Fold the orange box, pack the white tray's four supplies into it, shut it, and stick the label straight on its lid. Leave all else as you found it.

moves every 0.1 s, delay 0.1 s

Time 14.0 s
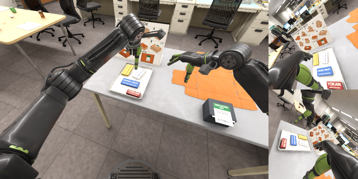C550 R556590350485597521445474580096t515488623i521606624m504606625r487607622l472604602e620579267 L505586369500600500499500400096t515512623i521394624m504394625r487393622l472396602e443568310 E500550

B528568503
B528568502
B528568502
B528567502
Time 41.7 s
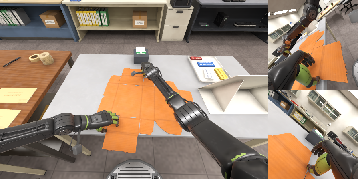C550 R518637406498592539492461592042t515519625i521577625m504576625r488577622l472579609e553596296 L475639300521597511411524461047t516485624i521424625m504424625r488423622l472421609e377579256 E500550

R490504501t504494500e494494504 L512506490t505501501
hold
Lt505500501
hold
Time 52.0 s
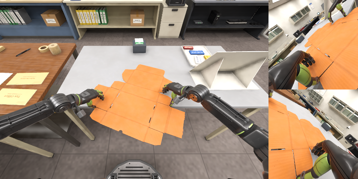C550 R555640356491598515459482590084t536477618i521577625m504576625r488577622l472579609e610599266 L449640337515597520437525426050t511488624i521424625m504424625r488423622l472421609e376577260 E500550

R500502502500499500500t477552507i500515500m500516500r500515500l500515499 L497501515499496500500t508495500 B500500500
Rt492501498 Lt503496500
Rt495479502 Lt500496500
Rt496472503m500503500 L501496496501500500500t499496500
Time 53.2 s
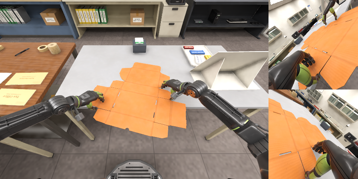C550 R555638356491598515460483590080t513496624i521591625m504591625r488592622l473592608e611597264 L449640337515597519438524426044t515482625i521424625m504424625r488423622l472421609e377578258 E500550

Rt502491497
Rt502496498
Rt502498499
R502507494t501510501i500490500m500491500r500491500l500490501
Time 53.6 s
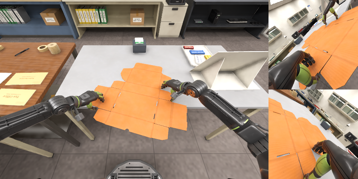C550 R555638356491599514459484590084t514492622i521591625m504591625r488592622l473592608e611597264 L449640337515597519438524426044t515482625i521424625m504424625r488423622l472421609e377578258 E500550

R504499493t501517502i500488500m500488500r500488500l500488501
R507493492503498501500t501517502i500488500m500488500r500488500l500490500
R512492490505496501500t500514501i500495500m500495500r500495500
R516495487506496501500t500503500i500499500m500499500r500497500
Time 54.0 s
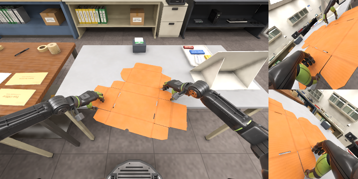C550 R556637353491598515458482589055t515508624i521579625m504579626r488579622l473580609e615595260 L449640337515597519438524426044t515482625i521424625m504424625r488423622l472421609e377577258 E500550

R516498487505496501500t500512499i500492499m500495499r500498500
R512502490503496501500t500504500i500498500m500498500
R506506495502498500500t500501500
R501509498t499500500
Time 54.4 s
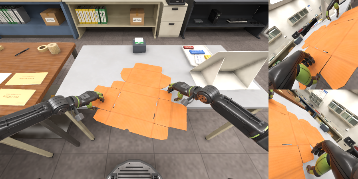C550 R562637349489597521453476585043t515517624i521574625m504576625r488577622l473579609e620592255 L449640337515597519438524426044t515482625i521424625m504424625r488423622l472421609e377577258 E500550

R499510498t500501500
R499508499
R500509498
hold
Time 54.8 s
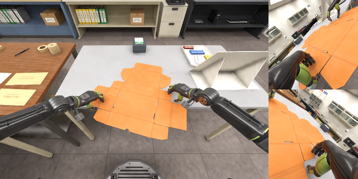C550 R562639349489597521453476585044t514517624i521576625m504576625r488577622l473579609e619593255 L449640337515597520438525426044t515482625i521424625m504424625r488423622l472421609e377578259 E500550

hold
R499508500
R498507501t501499501 L502500500
R494506505500501501500 L504500499499500500500
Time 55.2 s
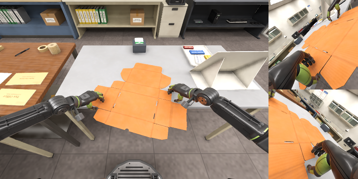C550 R562639349489597521453477585044t514517624i521576625m504576625r488577622l473579609e619593255 L449640337515597520438525426044t515482625i521424625m504424625r488423622l472421609e377578259 E500550

R490506508500502501500 L505500498
R488506510500503501500 L505500497499501499500
R490505513501504500500 L505501494499502499500
R492505517501504500500t503502501 L504501490500503500500
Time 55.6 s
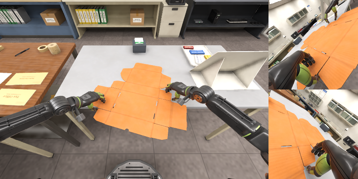C550 R559639353490597521456477587046t514516624i521576625m504576625r488577622l473579609e616595258 L451641335516597518437524426044t515482625i521424625m504424625r488423622l472421609e377578259 E500550

R493505521501505501500t503503501 L504501486500505500500
R493506524500506501500 L504501484500506500500
R493506525500506500500t502504500 L505500484500506500500
R493506523501506500500t502503500 L507500484500506500500
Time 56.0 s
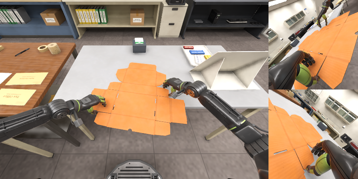C550 R556639364492597521463477590044t515517625i521576625m504576625r488577622l473579609e608600267 L453641328517597517431524432045t514484625i521424625m504424625r488423622l472421609e376576256 E500550

R493506519501505500500 L506500487500505500500
R493505516501504500500t502502500 L506500489500504500500
R495505512501503500500 L505499492500503500500t501498499
hold
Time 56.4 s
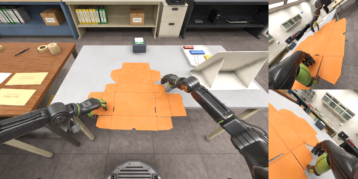C550 R554639371493597523469476592042t515519625i521576625m504576625r488577622l473579609e602601272 L455641323518597516427524436045t514484624i521424625m504424625r488423622l472421609e375575255 E500550

R499505501500501501500t502500500
Lt501498500
R499505499
Rt502500500 Lt501497500
hold
Rt502499500 L502500501t502497500
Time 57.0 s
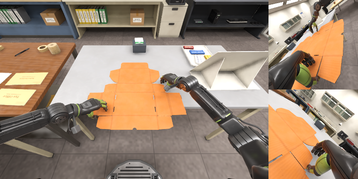C550 R553639372493597522469476592043t515518624i521576625m504576625r488577622l473579609e601602272 L455641323518597516427524436045t515483624i521424625m504424625r488423622l472421609e375575255 E500550

hold
Rt502499500 L502500501
hold
Rt502499500 Lt500497500
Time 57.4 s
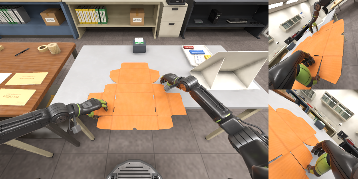C550 R553639372493597523470476592043t515518624i521576625m504576625r488577622l473579609e601602272 L456641323518597516427524436044t516483624i521424625m504424625r488423622l472421609e375575256 E500550

Rt502498500i500501500m500501500r500501500l500501500 Lt500499501i500498500m500498500r500498500l500498500
R500496499t502484500i500513500m500513500r500513500l500512499 L500492500t500513501i500486500m500487500r500487500l500487499
R500483499501499500500t503468499i500525500m500523500r500521500l499521495 L500479500t499528499i500475500m500477500r500475500l500478495
R500474500503495502500t502466497i500523500m500525500r500523500l499521493 L503471501499500501500t499530497i500476499m500475500r500474500l500479493
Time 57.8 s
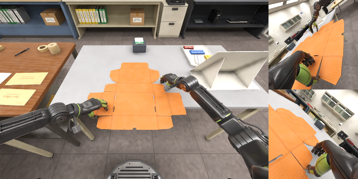C550 R553638371493597522469477592061t516509624i521584626m504584626r488585622l473588609e602601272 L456639323518597516427524436060t516490625i521415626m504415625r487415622l472412609e375573255 E500550

R501474500506491505500t499482497i500513499m500517499 L508472502t499517497m500483499
R503480500507488506500t498497499i500506498r500509499 L516479507498500502500i500495499m500492500
R503485501507486507500t498503501 L523487512496499504500
R503489502508485507500t499504501m500501500 L527494515496499505500
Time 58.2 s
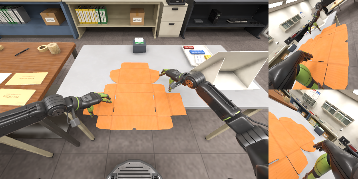C550 R553628372483594528458467584096t516485622i521603625m504606625r488605622l472604602e608596271 L461629326516598513426520436096t515513623i521395624m504394625r487393622l473397603e377575261 E500550

R503491502508485507500 L528499515496499505500
R503492502508486507500 L527501514496499505500
R502492501508486508500 L527501514496499505500e526510533
R502493501508485508500 L527501514496499505500
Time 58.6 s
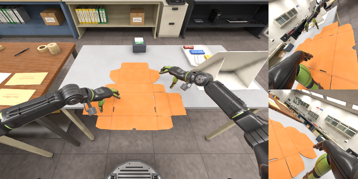C550 R554624373466588534446453569096t515488623i521601626m504607625r487606621l472604602e608595270 L472629332508599506426510433096t515513623i521394624m504393626r487393622l473397603e388581275 E500550

R502493502508485507500 L527501515496498505500
R501493502508486507500 L527504514496499505500
R501492502508486507500 L526506512497499504500
R501493501508485507500 L523512508498499502500
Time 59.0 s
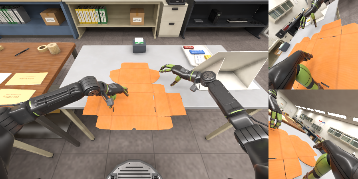C550 R554622374452580535439441553096t515488623i521601626m504607625r487606621l472604602e603598273 L482631338501600501427501432096t515513623i521394624m504393626r487393622l473397603e398584284 E500550

R501493501508485507500 L519519503499500501500
R500494501506489505500 L513517500
L505507499
hold
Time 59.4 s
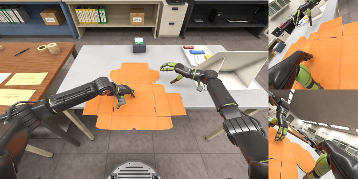C550 R554619375437571532437429532096t515488623i521601626m504607625r487606621l472604602e596597281 L491638340498600498427497431096t515513623i521394624m504393626r487393622l473397603e407588289 E500550

L499499498
hold
hold
hold
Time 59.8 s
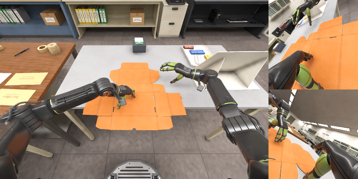C550 R554619375437571532437430532096t515488623i521601626m504607625r487606621l472604602e596597281 L491638340499600498427498431096t515513623i521394624m504393626r487393622l472397603e407589289 E500550

L498499499
R499498498
hold
L500498499
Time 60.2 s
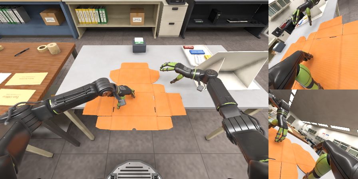C550 R554619375437571532437430532096t515488623i521601626m504607625r487606621l472604602e596597281 L491638340499600498427498431096t515513623i521394624m504393626r487393622l472397603e406588289 E500550

hold
R499499499
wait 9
R498508499 L499503498
R496518498 L499507498
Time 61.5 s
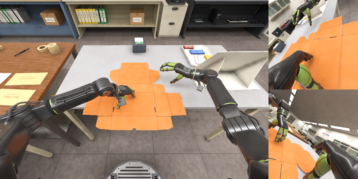C550 R554619375437571532437430532096t515488623i521602626m504607625r487606621l472604602e596597281 L491638340499600498427498431096t515513623i521394624m504393626r487393622l472397603e406588289 E500550

R494522498 L499508498
R492519499501500500500 L500507498502500500500
R486512499 L500504496507500500500
R480506499 L499503494513500500500m500499500
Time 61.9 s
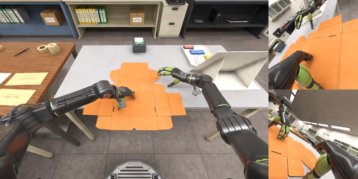C550 R551628375437571532437429532096t515488623i521602626m504607625r487606621l472604602e592599282 L491641339499600502427500431096t515513623i521394624m504394625r487393622l472397603e406590288 E500550

R477501499e495504500 L499500494516499500500
R478499499e497503500 L498500494517499501500t501499501
R486497499 L499501494517500500500
R493496499 L500501495515500499500t502495502
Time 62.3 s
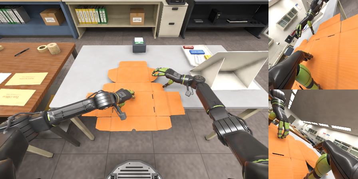C550 R542629375437571532436429531096t513486622i521602625m504607625r487606621l472604602e590601282 L491640338498597525427516433096t513517621i521394624m504393626r487393622l472397603e404594282 E500550

R497495499t504503501 L499501498504500499500t503493503
R498495499 L499503502491500500500t504492503e501489511
R498496499t505503502 L499503505485500500500t505493503
R497496499t505503501 L500502505483500499500t505493503
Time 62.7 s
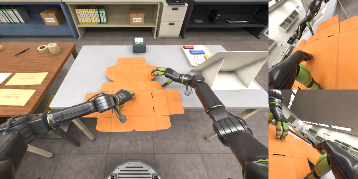C550 R541628375437571532436430531096t513486622i521602625m504607625r487606621l472604602e590601282 L490641338498598520427512433096t514515622i521394624m504393626r487393622l472397603e404593283 E500550

R497496499t506504501 L500502504483500499500t504492503
R496494499 L500502503485500499500t504491503
R490489499t500500501 L500502501490500499500
R483485499499500499500t497498500 Lt501497501
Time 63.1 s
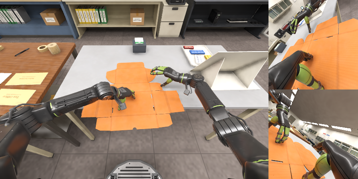C550 R539625375437571532437429532096t518490623i521602625m504607625r487606621l472604602e590601281 L491641339499600500427499431096t518507625i521394624m504394625r487393622l472397603e406589288 E500550

R477485500498500496500 Lt498503499
R473488502497500494500 Lt497505498
R471494502497500493500
R470498501497500493500
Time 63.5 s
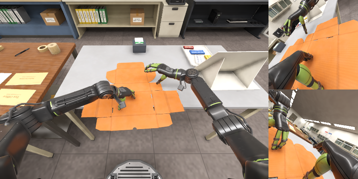C550 R528621376443577529431436534096t515488623i521602625m504607625r487606621l472604602e589599284 L491641340500600500427500431096t515511623i521394624m504394625r487393622l472397603e406589288 E500550

R471503501496500493500
R473508501496500493500 Lm501499501
R476512500497501493500
R479514500498501494500
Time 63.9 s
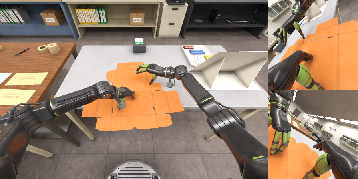C550 R516625376452584524425446538096t515488623i521602625m504607625r487606621l472604602e584598288 L491641340500600500427500431096t515512623i521394624m504394625r487393622l472397603e406589288 E500550

R484515500498500496500
R490513500499500498500
R496506500500500499500
Lm501498500
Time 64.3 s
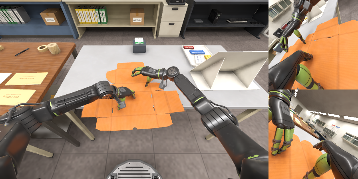C550 R512630377455587523423450539096t515488623i521602625m504607625r487606621l472604602e580598289 L491641340500600500427500431096t515512623i521394624m504394625r487393622l472397603e406589288 E500550

R500499499
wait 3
Lm500498500
R501499499
hold
R502499499
Re503497502
hold
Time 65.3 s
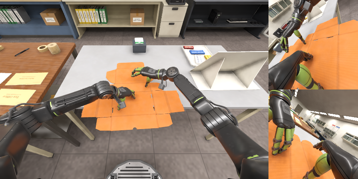C550 R512630376455587523423450539096t515488623i521602625m504607625r487606621l472604602e581598289 L491641339500600500427500431096t515512623i521394624m504394625r487393622l472397603e406589288 E500550

R500498500 Lm501498501
hold
hold
hold
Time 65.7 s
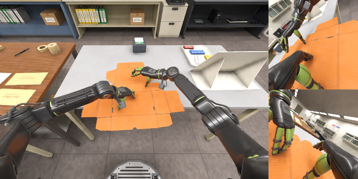C550 R512630377455587523423450539096t515488623i521602625m504607625r487606621l472604602e581597290 L491641340500600500427500431096t515512623i521394624m504394626r487393622l472397603e406589288 E500550

hold
hold
Lm500498500
hold
hold
hold
Lm500497500
hold
hold
hold
hold
hold
hold
Lm501497501
hold
hold
Lm501497500
hold
hold
hold
Lm500497499
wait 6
Lm500497501
hold
hold
Lm501497500
hold
hold
R523485502502497505500
R546473504505494510500
R560473505506495512500
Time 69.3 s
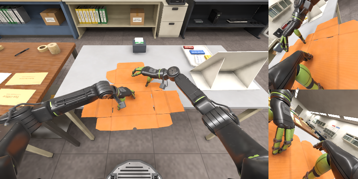C550 R518626377451584523424445536096t515488623i521602625m504607625r488606621l472604602e585596289 L491641339500600500427500431096t515512623i521394624m504393625r487393622l472397603e407589288 E500550

R561481503505497511500 L501503498499500502500
R563488502504499510500 L500503497505500502500
R558494501503499509500 L500502495512500502500m500498500
R534506500502499505500 L499499494516500502500
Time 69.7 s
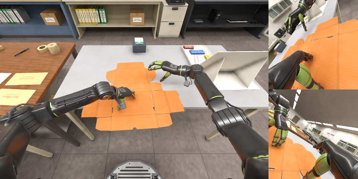C550 R544619379437573527433432528096t515488623i521602625m504607625r488606621l472604602e590593288 L491641339499600507427504431096t515512623i521394624m505391625r487393622l472397603e405591286 E500550

R508517499 L499499493517500502500m500501500
R493521498500500500500 L499500494517500501500m500502500
R490520498 L498501494516500501500
R485515498 L498501496510500500500t502500500
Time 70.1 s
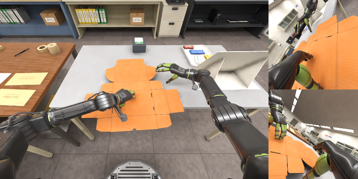C550 R548626379434570528435429527096t515488623i521602625m504607625r488606621l472604602e585593291 L491640338497595531427518434096t514512623i521394624m504392625r487393622l472397603e403596280 E500550

R480507498 Lt502500500
R477502498
R478500498e498507496 L499501500500499500500
R485498498 L499502502494499499500
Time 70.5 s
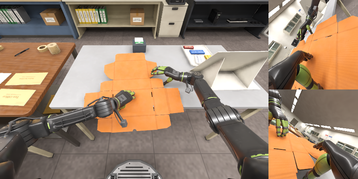C550 R540629378435570528435429527096t515488623i521602625m504607625r488606621l472604602e583596290 L491640337496593535427522435096t514513622i521394624m504393625r487393622l472397603e403597279 E500550

R493495498 L499501504487500499500t502498500e501486515
R497493499 L499502505484500499500t502496501m500501500e502483517
R497494499 L499502504483500498500t502495501e504485515
R498494499t502501501 L499503504483500498500e505487514
